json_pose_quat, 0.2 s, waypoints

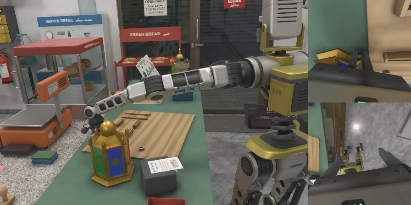R 388 -217 416, 0 0 -100, 0 -100 0, 110. L 158 719 15, -25 -18 -95, 58 -82 0, 15. Base. Camera -832 767 603, 91 -24 -34, -27 -96 -5
{"right": {"position": [0.388, -0.217, 0.416], "rotation": [0.001, -1.000, 0.000, 0.000], "gripper": 0.110}, "left": {"position": [0.158, 0.719, 0.015], "rotation": [0.048, 0.941, 0.300, -0.150], "gripper": 0.015}, "base": [0.000, 0.000, 0.000]}

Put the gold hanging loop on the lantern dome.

{"left": {"position": [0.158, 0.720, 0.017], "gripper": 0.000}}
